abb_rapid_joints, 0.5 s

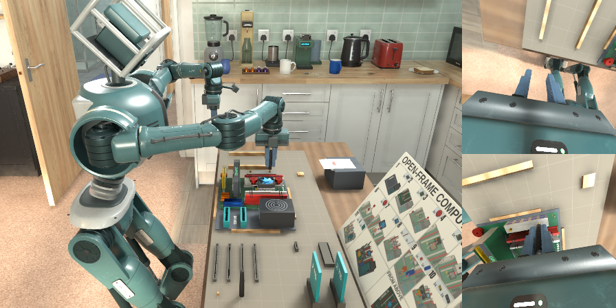R joints 92 -9 -94 57 -85 88 -25, 491 105 97, 0 0 -100, 100 3 0, 10. L joints 121 89 -105 137 -78 100 49, 284 327 164, 0 0 -100, 0 -100 0, 31. Torso joints 392. Base. Camera 376 -1080 683, -2 91 -42, 100 2 0
T_ROB_R: MoveAbsJ [92.5,-9.0,-94.4,57.5,-85.3,87.6,-25.5], vmax, fine, tool0;
T_ROB_R: g_MoveTo 10.1;
T_ROB_L: MoveAbsJ [120.7,88.6,-105.3,136.9,-78.1,99.8,49.3], vmax, fine, tool0;
T_ROB_L: g_MoveTo 30.7;
Set_torso [391.5];
Set_base [0.0,0.0,0.0];

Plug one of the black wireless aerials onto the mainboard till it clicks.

T_ROB_R: MoveAbsJ [91.8,-9.0,-95.1,57.7,-86.0,86.8,-25.2], vmax, fine, tool0;
T_ROB_R: g_MoveTo 0.0;
T_ROB_L: MoveAbsJ [120.7,88.5,-105.3,136.8,-78.1,99.7,49.3], vmax, fine, tool0;
